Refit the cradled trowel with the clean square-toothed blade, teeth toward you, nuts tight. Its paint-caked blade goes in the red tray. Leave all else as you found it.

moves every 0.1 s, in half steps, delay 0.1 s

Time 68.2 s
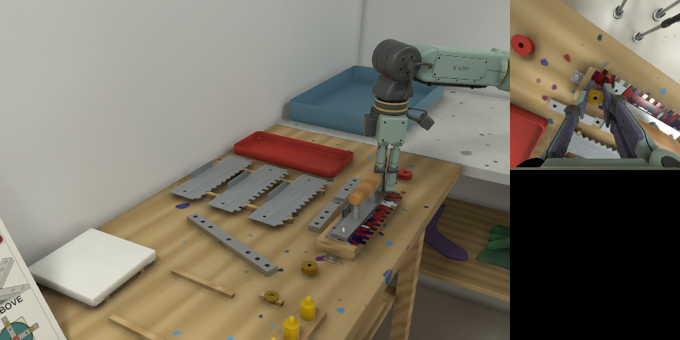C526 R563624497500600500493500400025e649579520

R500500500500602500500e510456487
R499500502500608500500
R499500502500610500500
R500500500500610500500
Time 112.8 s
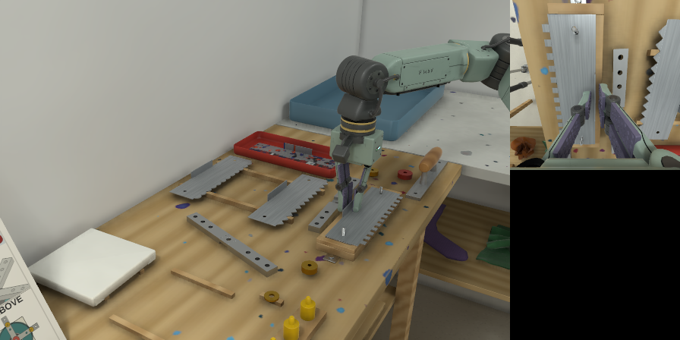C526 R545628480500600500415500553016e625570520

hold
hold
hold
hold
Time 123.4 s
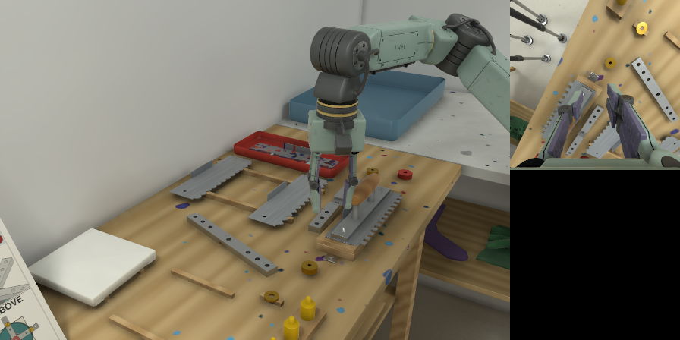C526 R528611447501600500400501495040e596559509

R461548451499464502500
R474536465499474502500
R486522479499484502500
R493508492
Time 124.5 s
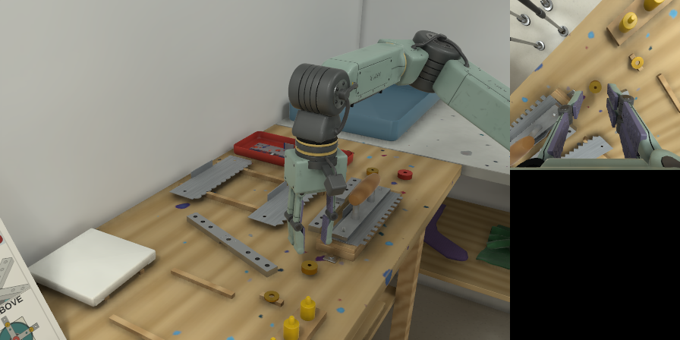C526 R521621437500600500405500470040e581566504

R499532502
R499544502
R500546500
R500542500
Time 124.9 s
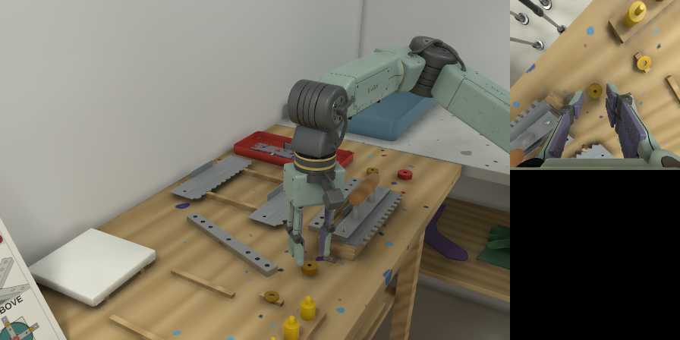C526 R521628437500600500405500470037e580568505

R500530500
R500516500
hold
hold
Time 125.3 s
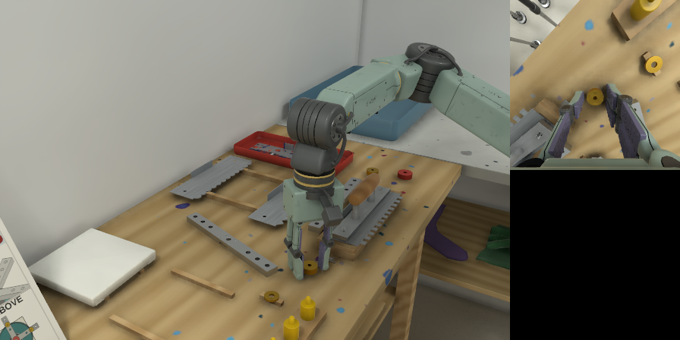C526 R521634437500600500405500470037e580571506

hold
R500500500500500500463
hold
hold
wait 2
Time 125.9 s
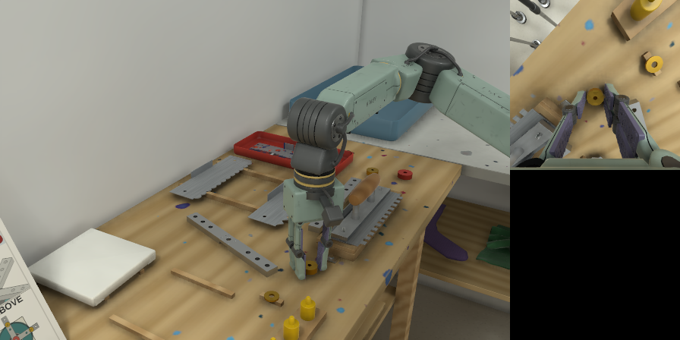C526 R521634437500600500405500470027e580571506

hold
hold
hold
R500492500500488500500
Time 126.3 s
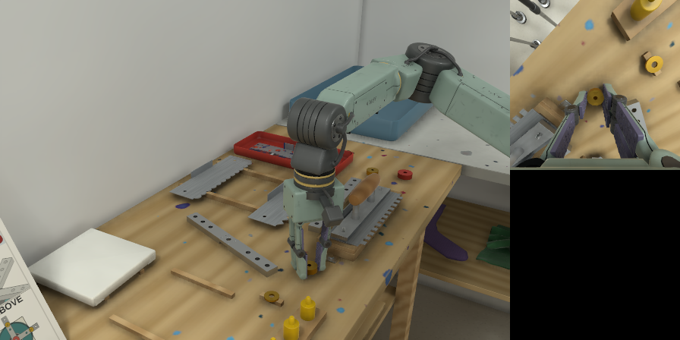C526 R521634437500600500405500470025e580571506

R500476500500470500500
R502456501500450500500
R502440501500428500500
R508438509500416500500
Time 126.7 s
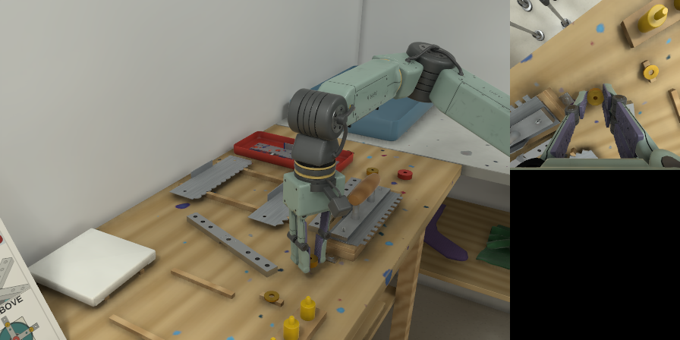C526 R521629437500600500413500450025e580571506

R520450523500414500500
R535462541500408500500
R545470553501402498500e558498533
R550472557501400498500e566492532
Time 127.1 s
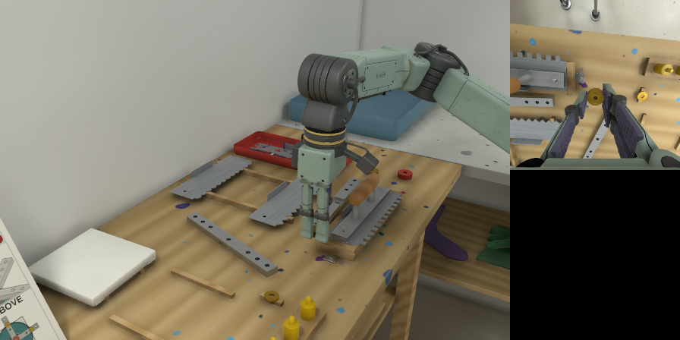C526 R525617442500600500462499407025e584573509

R551472555500402500500e574484528
R543478547500418500500e562490521
R529484534501440498500
R516492519501464498500
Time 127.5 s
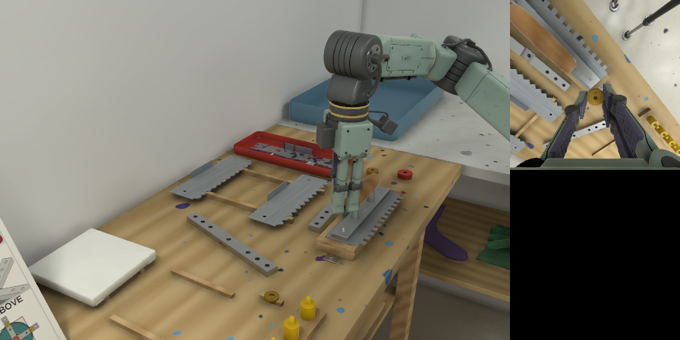C526 R536611454499600500530500405025e599570515

R505496506
hold
hold
hold
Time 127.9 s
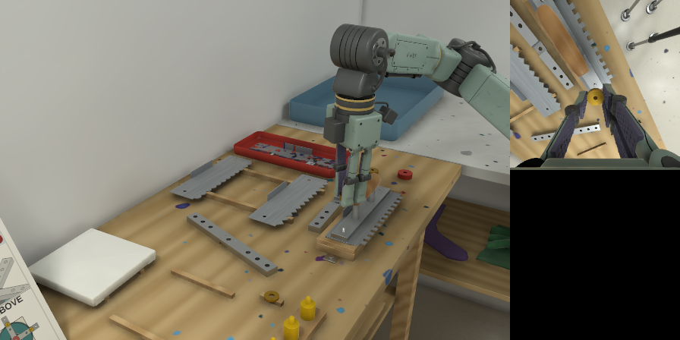C526 R538610456500600500545500411025e601572516

hold
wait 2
R500520500500498500500
R497538500500496500500
R497548500500496500500
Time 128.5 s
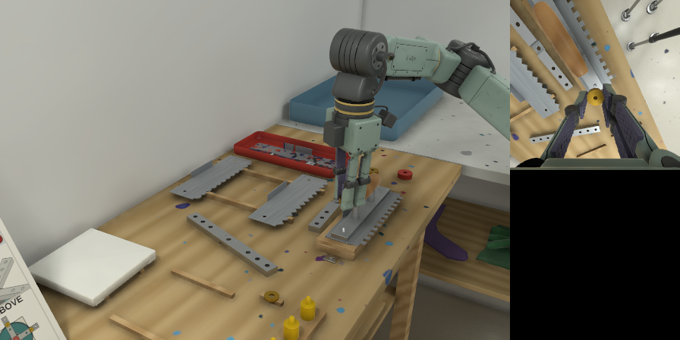C526 R538613456500600500546500411025e601573517

R500546500
R500538500
R500526500
R500516500
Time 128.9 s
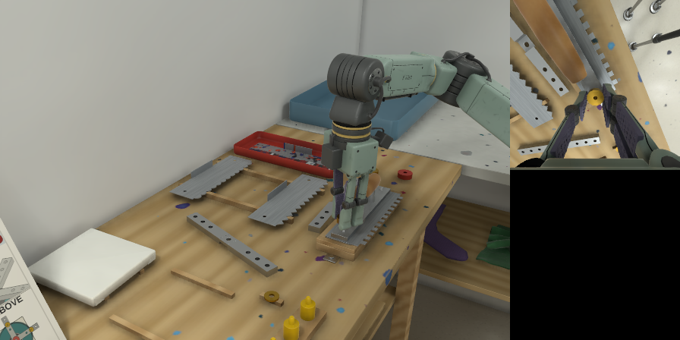C526 R537622456500600500547500412025e601578518

R500512500
R500508500
R500502500
hold
hold
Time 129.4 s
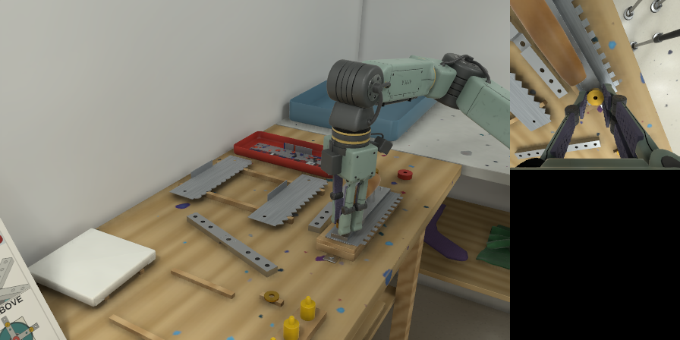C526 R537624456500600500547500412025e601579518

R500502500500522500500
R500502500500548500500
R502502501500576500500
R502502501500600500500
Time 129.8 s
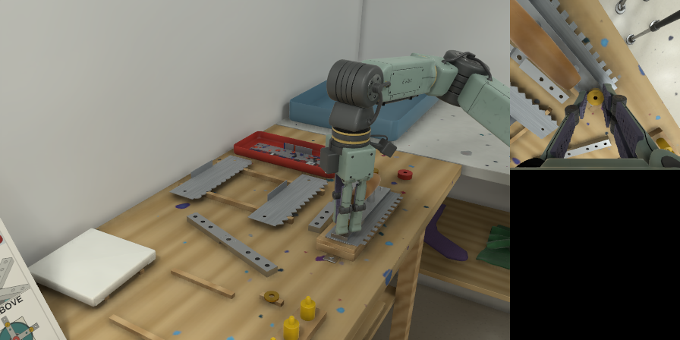C526 R537624456500600500525500403025e602578518

R502502501500610500500
R502502501500610500500
R502502501500610500500e516452489
R502502501500612500500e513460490
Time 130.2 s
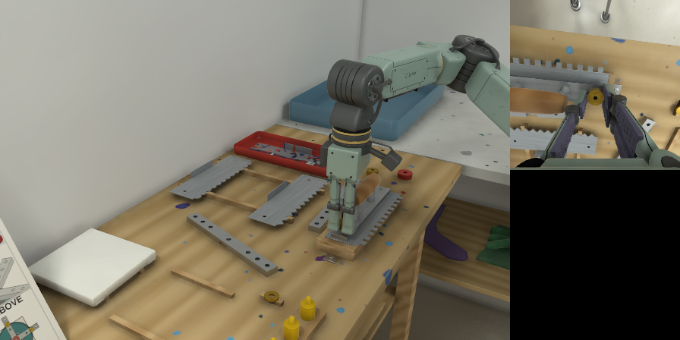C526 R537624457500600500446500416025e604570517

R503502500500610500500e505488496
R503502500500610500500e501496498
R503502500500610500500e499506502
R503502500500610500500
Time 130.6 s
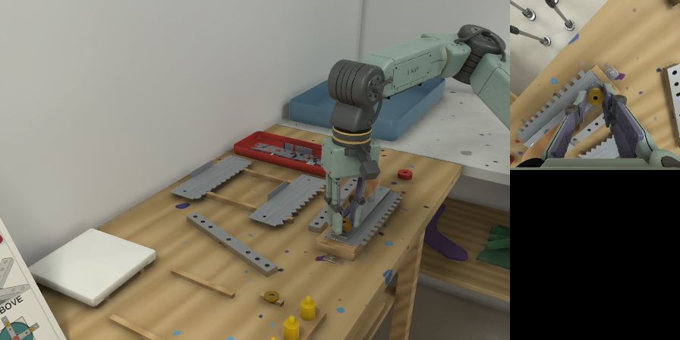C526 R538624457500600500402500483025e606565516

R503502500500612500500e500500500
R503502500500612500500e501498498
R501502498500612500500e497506500
R501502498500612500500e500496497
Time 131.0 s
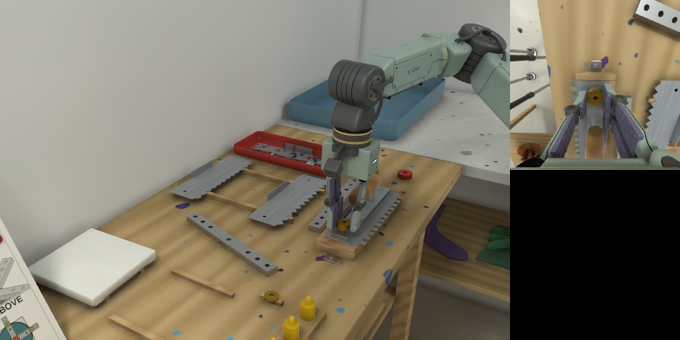C526 R538624456500600500421500561025e606565515

R501502498500612500500e497504500
R501502498500612500500e500498500
R501502498498610499500e497504500
R501502498500610500500e498498499
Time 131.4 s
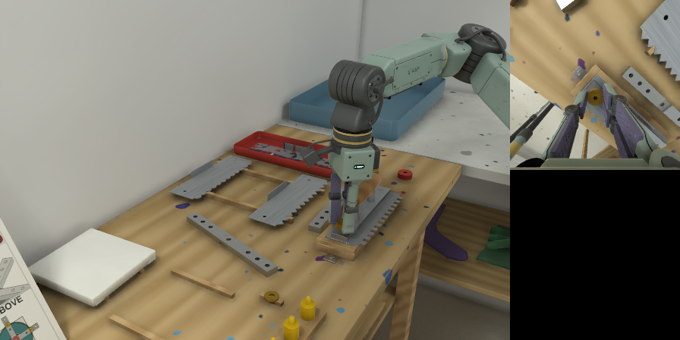C526 R538624456500600500493500600025e606565515

R501502498500612500500e496510502
R500502500498610499500e498500499
R500502500498612499500e497504500
R500502500500610500500e500500500
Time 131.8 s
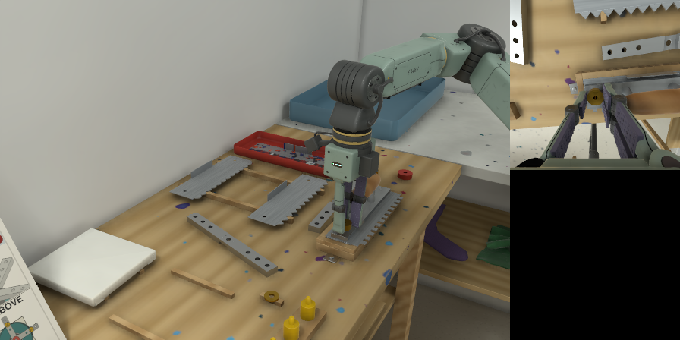C526 R537624456500600500569500572025e606565515

R500502500500610500500e497506500
R500502500500612500500e501496498
R500502500500608500500
R500502500500602500500
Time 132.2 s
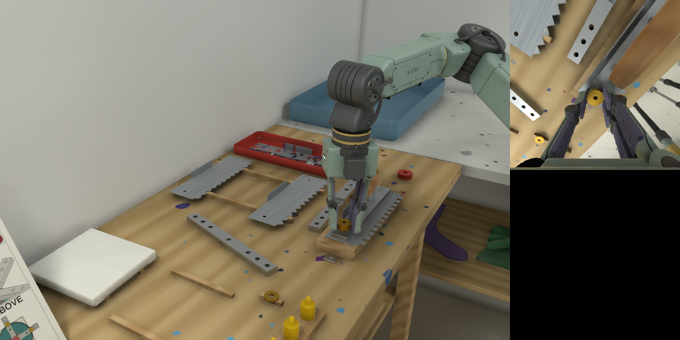C526 R537624456500600500600500497025e606564515

R500502500500564500500
R500502500500522500500
hold
hold
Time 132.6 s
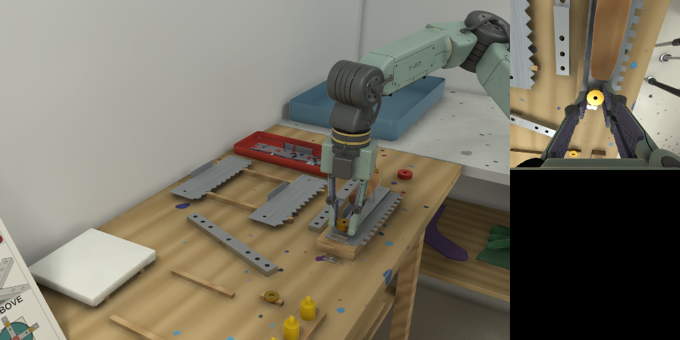C526 R537624456500600500591500459025e607558513

R500502500500478500510e497518508
R500502500500452500507
R500502500500422500500
R502502501500400500500
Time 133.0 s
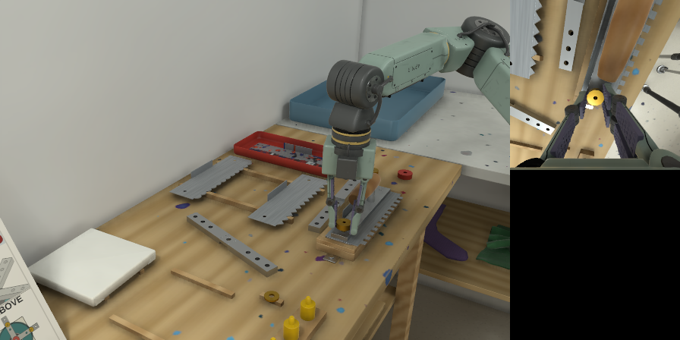C526 R537624456500600500598500482025e607561514

R502502501500388500500
R500500500500388500500e486548512
R501500498500390500500
R500500500500392500500
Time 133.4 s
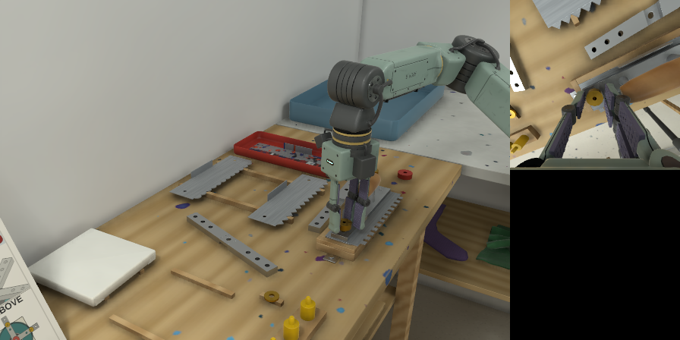C526 R537624456500600500580500560032e604570517

R500500500500390500500
R500500500500388500500e493518502
R500500500500390500500e497506500
R500500500500390500500e497506500
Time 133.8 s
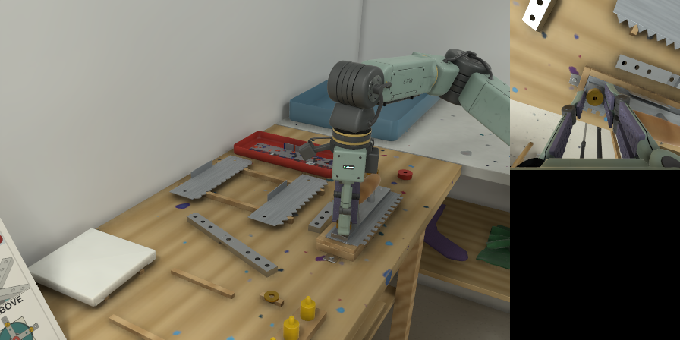C526 R538624456500600500509500600032e602577518

R500500500500392500500e498498499
R500500500500392500500
R500500500500390500500e501492498
R500500500500390500500e501492498
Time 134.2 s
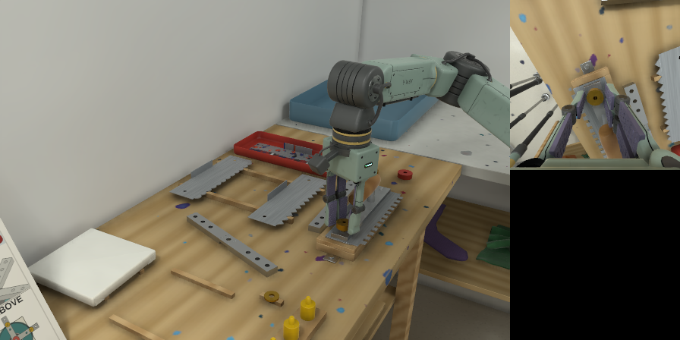C526 R538624456500600500433500575032e602578518

R500498500500388500500e503492500
R500500500500390500500e500500500
R500500500500390500500
R500500500500390500500e498500499
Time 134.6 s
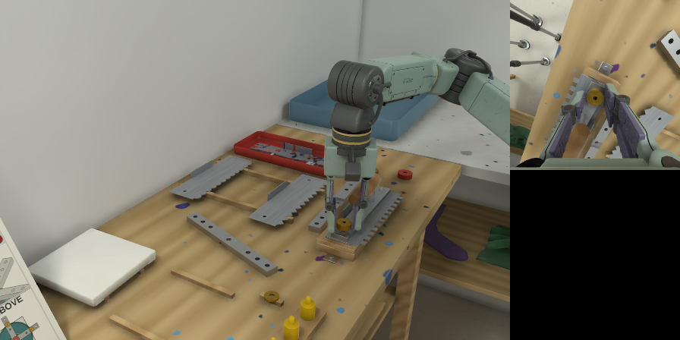C526 R538624456500600500400500500032e602577518

R500500500500390500500e503494500
R500500500500392500500e503494500
R500500500500388500500e501494498
R500500500500388500500e500500500
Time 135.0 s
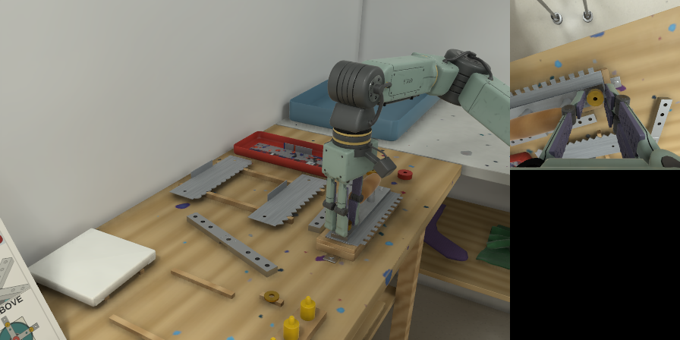C526 R538624456500600500433500426032e602577518

R500500500500392500500e500500500
R500500500500390500500e497506500
R500500500500390500500
R500500500500396500500
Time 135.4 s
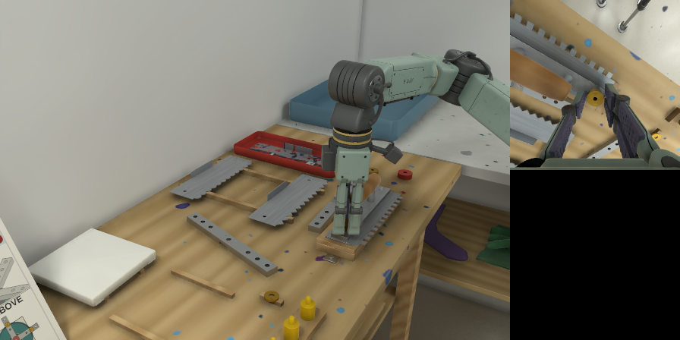C526 R538624456500600500509500400032e602577518

R500500500500436500500
R500500500500478500500
hold
hold
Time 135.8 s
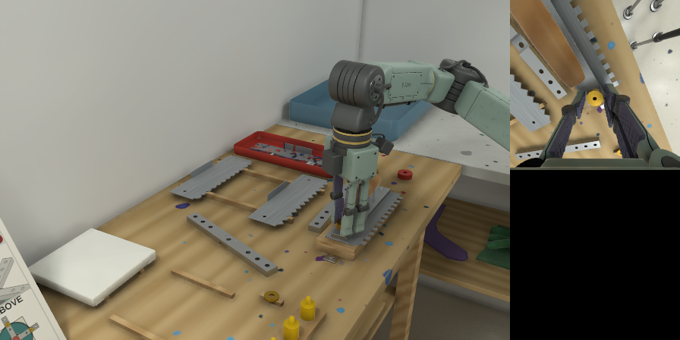C526 R538624456500600500546500411032e601582519

R500500500500522500468
R500500500500548500500
R500500500500578500500
R500500500500598500500
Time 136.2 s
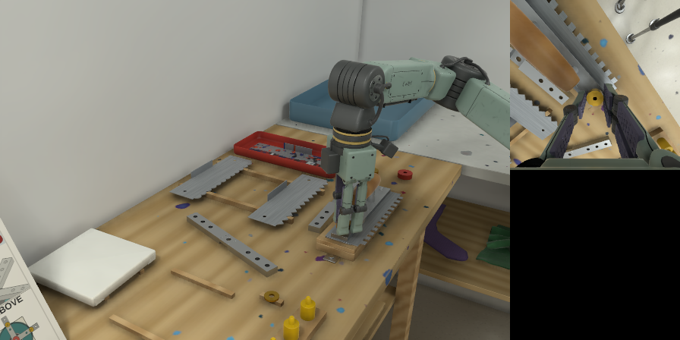C526 R538624456500600500523500403026e601581518

R500500500500608500500
R500500500500610500500
R500500500500610500500
R500500500500612500500e514452488
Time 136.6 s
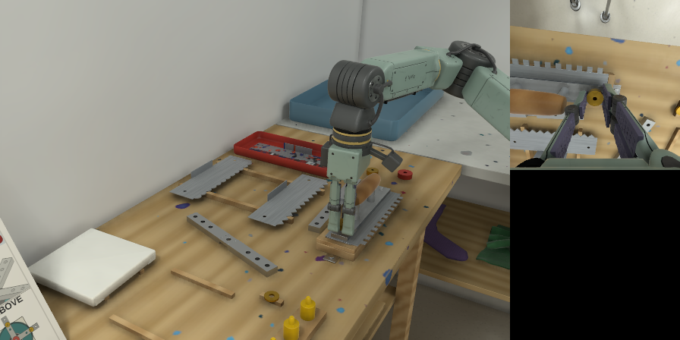C526 R537624456500600500446500416025e603573517

R500500500500612500500
R500500500500610500500e505484496
R500500500500608500500e501494498
R500500500500610500500e500498500
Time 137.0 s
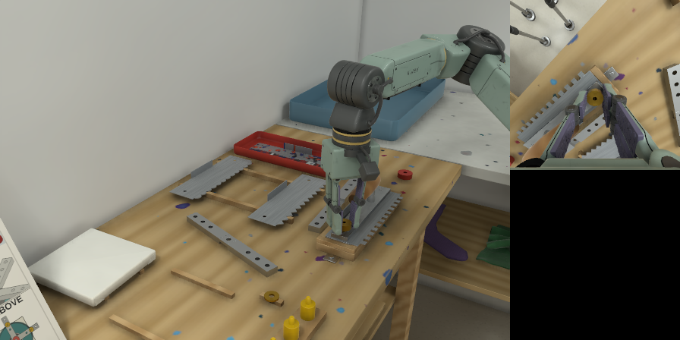C526 R537624456500600500401500483025e606565516

R502500501500610500500e503498500
R502500501500608500500e502502501
R502500501500612500500e500500500
R500500500500610500500e499502502
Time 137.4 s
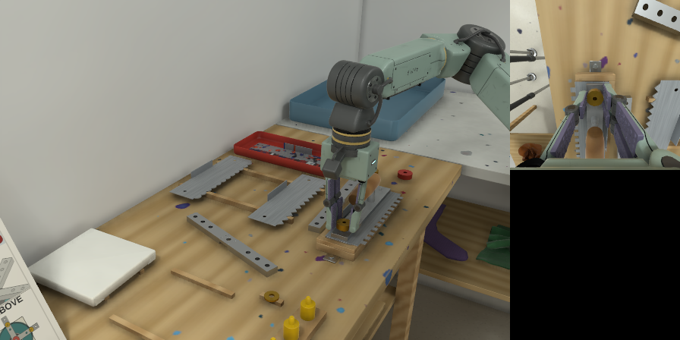C526 R537624456500600500421500561025e606565515

R502500501500612500500e502500501
R503500500500610500500e502504501
R503500500500608500500e503500500
R501500498500610500500e500500500
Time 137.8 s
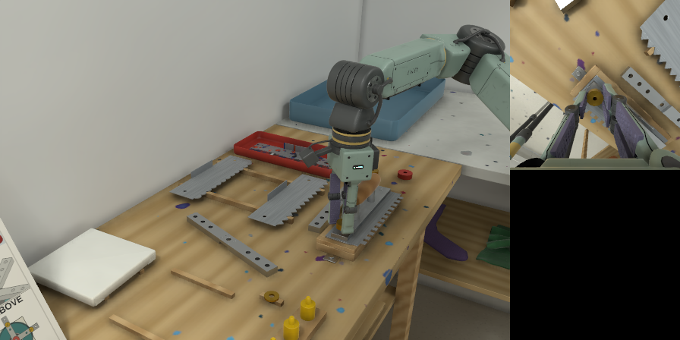C526 R537624456500600500492500600025e606565516

R501500498500612500500e500500500
R501500498500612500500e500504503
R501500498500612500500e502500501
R501500498500610500500e500504503
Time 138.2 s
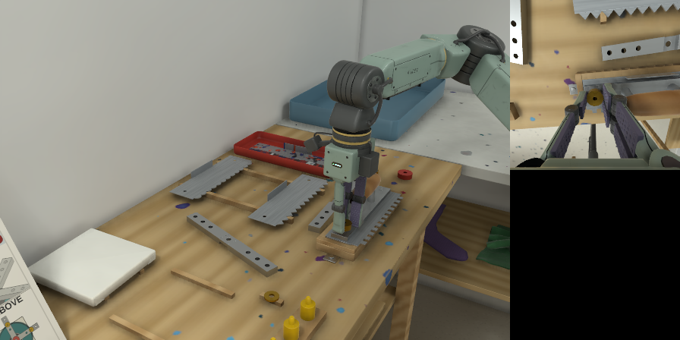C526 R537624456500600500569500572025e606565516

R501500498500610500500e502500501
R501500498500608500500e504490498
R501500498500608500500e500500500
R501500498500602500500
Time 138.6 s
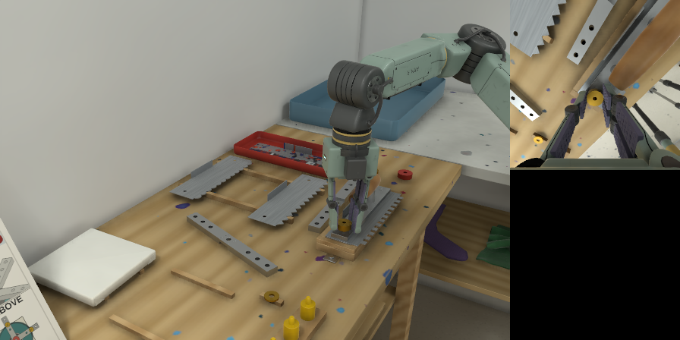C526 R537624456500600500600500499025e606565515

R501500498500566500500
hold
hold
hold
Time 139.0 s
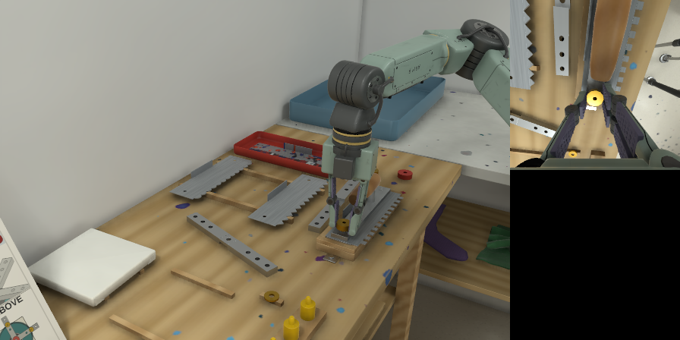C526 R538624456500600500592500460025e607562515

R501500498500478500510
R500500500500452500507
R500500500500422500500e489538512
R500500500500400500500
